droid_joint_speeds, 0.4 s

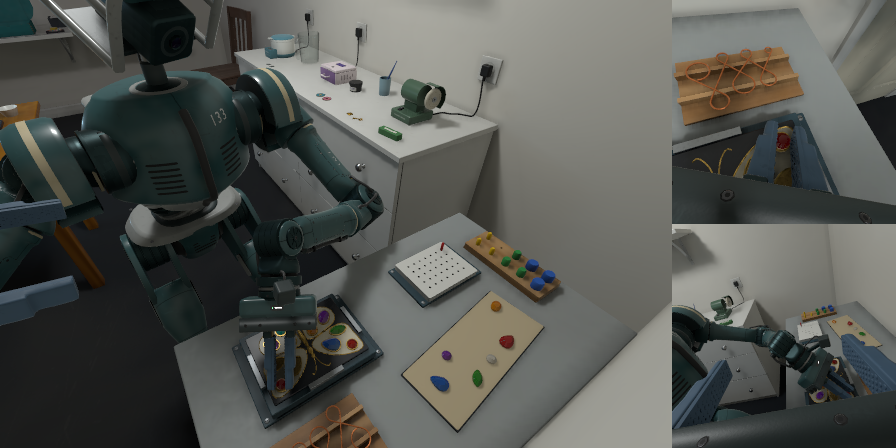R joints 45 49 5 107 -52 88 -24, 388 -228 1127, 11 97 -19, 99 -12 -6, 110. L joints 54 12 -62 105 -150 76 35, 500 -90 845, 57 -47 -68, -64 -77 -1, 15. Torso joints 266. Base. Camera 727 -182 1339, -57 51 -64, 67 74 0

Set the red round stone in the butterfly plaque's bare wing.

[0.00, 0.00, 0.00, 0.00, 0.00, 0.00, 0.00, 0.00, -0.01, 0.00, 0.00, 0.01, -0.01, -0.01, 0.00, 0.73, 0.000, 0.000, 0.000, 0.000]
